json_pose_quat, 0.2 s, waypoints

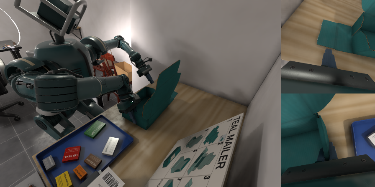R 439 -87 28, 37 -13 -92, -34 -94 -1, 9. L 438 283 49, 66 -25 -71, -34 -94 2, 0. Base. Camera 593 -534 512, -23 79 -56, 96 29 1
{"right": {"position": [0.439, -0.087, 0.028], "rotation": [0.032, 0.965, -0.168, 0.199], "gripper": 0.009}, "left": {"position": [0.438, 0.283, 0.049], "rotation": [0.073, 0.911, -0.156, 0.376], "gripper": 0.000}, "base": [0.000, 0.000, 0.000]}

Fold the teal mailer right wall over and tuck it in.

{"right": {"position": [0.440, -0.089, 0.026], "rotation": [0.000, 0.963, -0.174, 0.207], "gripper": 0.000}, "left": {"position": [0.447, 0.285, 0.034], "rotation": [0.073, 0.911, -0.154, 0.375]}}
